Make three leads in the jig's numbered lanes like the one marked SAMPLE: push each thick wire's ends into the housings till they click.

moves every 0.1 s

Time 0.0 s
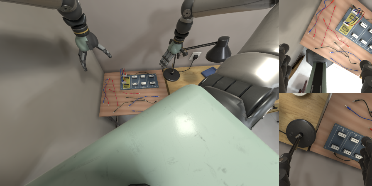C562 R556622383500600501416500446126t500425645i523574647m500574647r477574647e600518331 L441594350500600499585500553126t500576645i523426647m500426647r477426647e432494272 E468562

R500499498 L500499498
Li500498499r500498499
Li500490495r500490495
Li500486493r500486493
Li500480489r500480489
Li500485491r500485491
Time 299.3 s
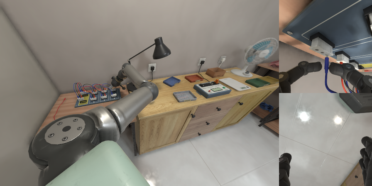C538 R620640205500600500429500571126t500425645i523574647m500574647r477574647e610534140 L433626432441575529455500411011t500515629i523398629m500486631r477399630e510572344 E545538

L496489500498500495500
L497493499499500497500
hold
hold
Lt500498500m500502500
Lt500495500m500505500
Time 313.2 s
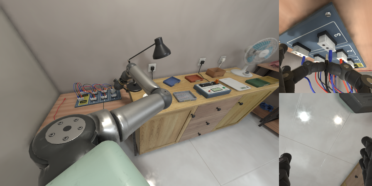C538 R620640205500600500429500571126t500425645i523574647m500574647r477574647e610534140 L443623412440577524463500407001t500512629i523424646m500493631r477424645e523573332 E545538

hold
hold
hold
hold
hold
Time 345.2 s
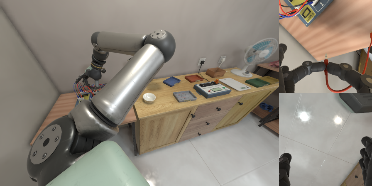C538 R620639205500600500429500571126t500425645i523574647m500574647r477574647e610534140 L422585372449585487574535443001t500511629i523422645m500492632r477421645e516520330 E545538

L538523512487540502500e537533478
L542526513487536503500
L545528513488532503500
L542526512490526503500
L531521511493518503500
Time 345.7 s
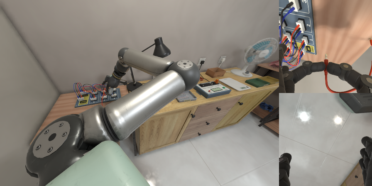C538 R620640205500600500429500571126t500425645i523574647m500574647r477574647e610534140 L445600379441581503521519404001t500511629i523422645m500492632r477421645e533537317 E545538

L524517510495513502500t500486491m500524480r500501500
L520515509495512502500t500490493i500502501m500519485r500502501e507518492
L522517514494514503500t500493496m500514490r500503501e507536496
L526524526492519504500e505541501
Re501497502 L520529538491521505500i500500499r500501500
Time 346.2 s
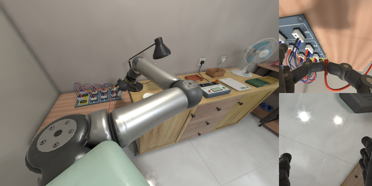C538 R620639205500600500429500571126t500425645i523574647m500574647r477574647e610534140 L459610388438578511492507401001t500511629i523424646m500492632r477424646e538552314 E545538

L500524548493516504500i500499499m500515489r500499499
L481517550495511503500t500491494m500517487
L471514543497507501500t500489493m500519485
L469511531499504501500t500488492i500499500m500522483r500499500
L473508516t500486491m500524480
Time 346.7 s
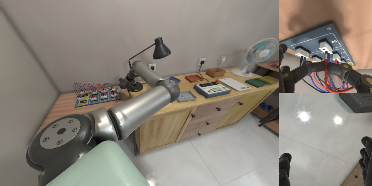C538 R620640205500600500429500571126t500425645i523574647m500574647r477574647e610533140 L452621410436576515472496404001t500511629i523423645m500492632r477423645e527560330 E545538

L481506506501501500500
L490502501t500490493i500502501m500519485r500502501
L496500500t500493496m500514490r500503501
Li500501500r500501500
hold
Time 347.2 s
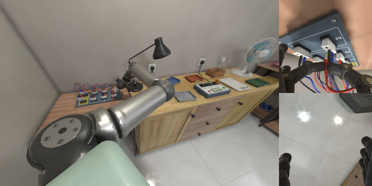C538 R620640205500600500429500571126t500425645i523574647m500574647r477574647e610533140 L447622412437575517472497404001t500511629i523424646m500493632r477424646e524562333 E545538

Li500499499
hold
L498502500499500500500
L497505500
L496508500499500501500
